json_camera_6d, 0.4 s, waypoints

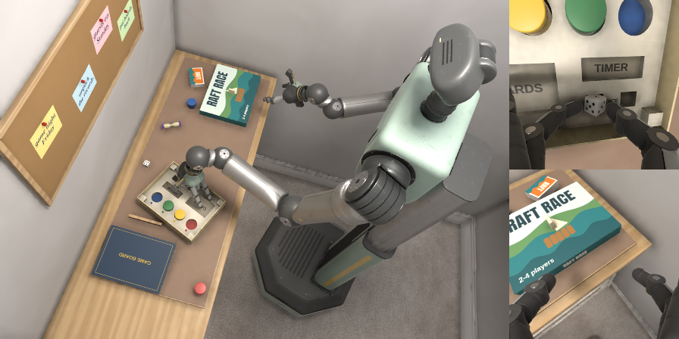R 88 -311 1611, -58 -18 79, 71 -58 40, 90, tips 0 -55 145, 23 101 131, 0 53 147, -23 101 131. L -250 52 1462, -30 38 87, -70 -71 6, 25, tips 0 22 144, 23 -95 136, 0 -21 146, -23 -98 133. Base. Camera 1408, 14 -44 -89
{"right": {"position": [0.088, -0.311, 1.611], "rotation": [-0.389, -0.796, -0.464, 0.713, -0.579, 0.396], "gripper": 0.090, "thumb": [0.000, -0.055, 0.145], "index": [0.023, 0.101, 0.131], "middle": [0.000, 0.053, 0.147], "ring": [-0.023, 0.101, 0.131]}, "left": {"position": [-0.250, 0.052, 1.462], "rotation": [-0.641, 0.595, -0.485, -0.704, -0.707, 0.064], "gripper": 0.025, "thumb": [0.000, 0.022, 0.144], "index": [0.023, -0.095, 0.136], "middle": [0.000, -0.021, 0.146], "ring": [-0.023, -0.098, 0.133]}, "base": [0.000, 0.000, 0.000]}

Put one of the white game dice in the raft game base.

{"right": {"position": [0.088, -0.311, 1.611], "rotation": [-0.389, -0.796, -0.463, 0.713, -0.579, 0.396], "gripper": 0.090, "thumb": [0.000, -0.055, 0.145], "index": [0.023, 0.103, 0.129], "middle": [0.000, 0.053, 0.147], "ring": [-0.023, 0.103, 0.129]}, "left": {"position": [-0.250, 0.049, 1.460], "rotation": [-0.657, 0.580, -0.482, -0.736, -0.631, 0.244], "gripper": 0.028, "thumb": [0.000, 0.024, 0.145], "index": [0.023, -0.099, 0.132], "middle": [0.000, -0.022, 0.147], "ring": [-0.023, -0.102, 0.129]}, "base": [0.000, 0.000, 0.000]}
